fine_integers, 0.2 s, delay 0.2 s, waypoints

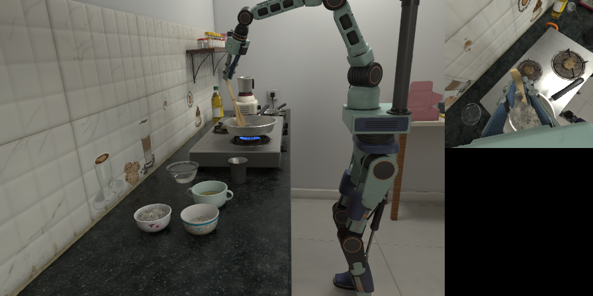R 638 3 396, 38 -29 -88, -55 -84 4, 20. Base. Camera 333 1489 501, 22 -93 -29, -97 -21 -6
63774,261,39645,27652,-8076,6918,2020,0,0,0

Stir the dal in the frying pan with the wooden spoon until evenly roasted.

59977,1882,38168,28503,-6988,4513,0,1,68,0
